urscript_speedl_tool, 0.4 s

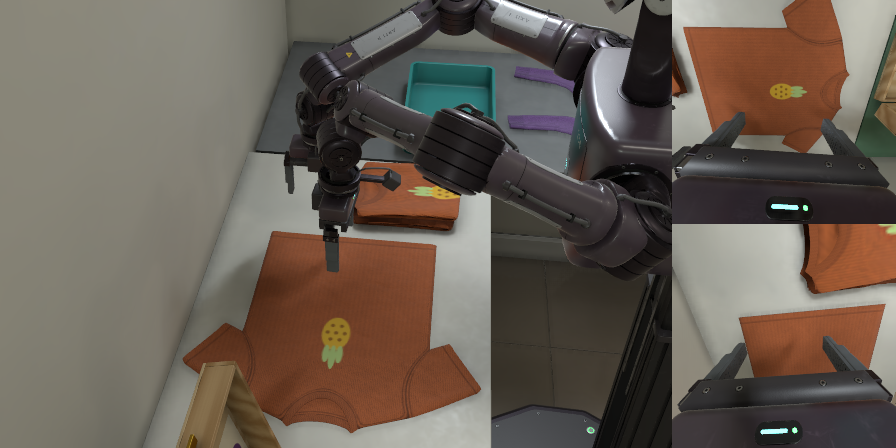R -47 1095 1352, 0 100 0, 99 0 -14, 110. L -5 990 1077, 0 100 0, -21 0 -98, 110. Base. Camera 1245, -1 66 75, 100 1 0

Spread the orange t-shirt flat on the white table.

speedl(in_tool([-0.002, -0.010, 0.032, 0.00, 0.00, 0.00]), a=5) # right
rq_move(26) # right
speedl(in_tool([-0.034, 0.074, 0.064, 0.00, 0.00, 0.69]), a=5) # left
rq_move(39) # left
set_base([0.000, 0.000, 0.000])
